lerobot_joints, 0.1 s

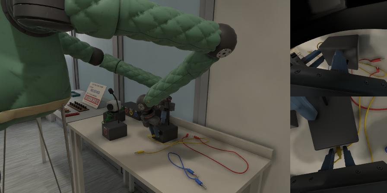R joints 84 17 -128 104 -133 59 -69, 672 17 49, 35 -2 -94, -3 -100 0, 25. L joints 71 27 -99 78 101 -74 112, 765 48 91, -37 -19 -91, 85 -47 -25, 0. Torso joints 887. Base. Camera -88 -784 539, 63 74 -24, 76 -65 0
{"right_j1.pos": 83.6, "right_j2.pos": 17.4, "right_j3.pos": -128.1, "right_j4.pos": 103.9, "right_j5.pos": -133.3, "right_j6.pos": 58.8, "right_j7.pos": -69.4, "right_grip.pos": 23, "left_j1.pos": 71.1, "left_j2.pos": 26.6, "left_j3.pos": -99.4, "left_j4.pos": 78.4, "left_j5.pos": 101.3, "left_j6.pos": -73.9, "left_j7.pos": 111.6, "left_grip.pos": 0, "t1.pos": 887.2, "forward.pos": 0.0, "left.pos": 0.0, "turn_left.pos": 0.0}

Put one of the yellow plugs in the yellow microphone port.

{"right_j1.pos": 83.7, "right_j2.pos": 17.4, "right_j3.pos": -128.1, "right_j4.pos": 103.9, "right_j5.pos": -133.1, "right_j6.pos": 58.7, "right_j7.pos": -69.5, "right_grip.pos": 29, "left_j1.pos": 70.5, "left_j2.pos": 26.3, "left_j3.pos": -99.7, "left_j4.pos": 77.8, "left_j5.pos": 100.9, "left_j6.pos": -73.2, "left_j7.pos": 111.3, "left_grip.pos": 0, "t1.pos": 886.2, "forward.pos": -0.1, "left.pos": 0.0, "turn_left.pos": 0.0}
